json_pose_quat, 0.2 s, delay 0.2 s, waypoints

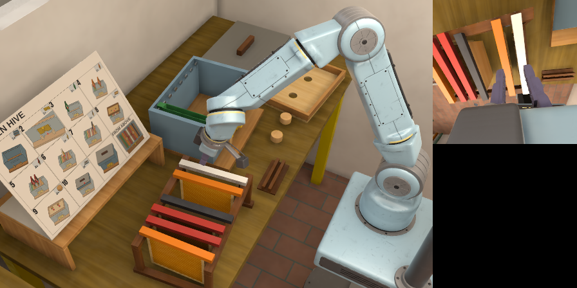R 518 224 229, 29 4 -96, 14 -99 0, 29. Camera 94 917 1125, 34 -61 -72, -87 -49 0
{"arm": {"position": [0.518, 0.224, 0.229], "rotation": [0.009, -0.986, -0.069, -0.149], "gripper": 0.029}}

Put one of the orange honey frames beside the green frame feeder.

{"arm": {"position": [0.501, 0.241, 0.229], "rotation": [0.009, -0.986, -0.071, -0.149]}}
